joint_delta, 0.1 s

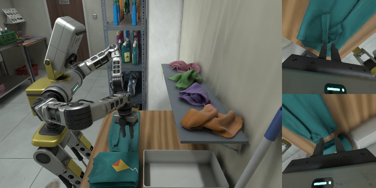R joints 111 42 -112 114 -85 82 0, 412 -178 938, 8 -12 -99, 93 -35 12, 33. L joints 118 33 -122 126 -83 65 19, 343 116 907, 6 2 -100, -92 -38 -6, 14. Torso joints 372. Base. Camera 497 -945 1559, -2 89 -45, 100 2 -1

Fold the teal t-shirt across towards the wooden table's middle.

R490507509456531493528500 L477499479478504475490500 T501 B500500500
